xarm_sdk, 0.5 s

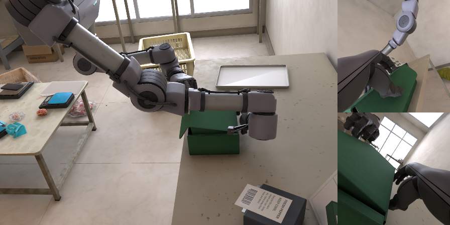R 521 -36 848, -10 49 -86, -2 87 50, 55, tips 15 12 125, 24 82 125, 5 82 125, -11 40 66, -27 38 60. L 330 0 903, 19 -71 -68, -36 59 -72, 50, tips 16 -13 125, 23 -78 125, 5 -78 125, -11 -40 66, -27 -38 59. Base. Camera 428 -961 1512, -14 83 -54, 99 8 -13
right.set_servo_cartesian([520.9, -36.4, 847.7, 150.1, -4.3, -176.1])
right.set_gripper_position(486)
right.move_thumb(15.3, 11.7, 124.6)
right.move_index(23.6, 81.5, 125.4)
right.move_middle(5.0, 81.8, 125.0)
right.move_ring(-11.3, 40.2, 66.4)
right.move_little(-27.1, 37.7, 59.9)
left.set_servo_cartesian([330.2, 0.2, 902.5, -133.0, -8.2, -157.4])
left.set_gripper_position(439)
left.move_thumb(15.8, -13.1, 124.8)
left.move_index(23.3, -77.7, 125.3)
left.move_middle(5.0, -77.8, 125.4)
left.move_ring(-11.3, -40.0, 66.3)
left.move_little(-27.1, -37.9, 59.1)
base.move(0.0, 0.0, 0.0)

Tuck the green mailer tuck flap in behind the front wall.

right.set_servo_cartesian([521.4, -36.5, 848.0, 150.1, -4.3, -176.0])
right.set_gripper_position(493)
right.move_thumb(15.4, 11.6, 124.6)
right.move_index(23.9, 82.1, 125.4)
right.move_middle(5.0, 82.0, 125.0)
right.move_ring(-11.3, 40.2, 66.7)
right.move_little(-27.1, 37.7, 60.2)
left.set_servo_cartesian([350.9, -0.4, 925.3, -133.0, -7.9, -157.4])
left.set_gripper_position(411)
left.move_thumb(13.6, -16.0, 123.8)
left.move_index(23.1, -78.1, 125.7)
left.move_middle(5.0, -78.2, 125.0)
left.move_ring(-11.3, -39.9, 65.6)
base.move(-0.2, 0.0, 0.0)
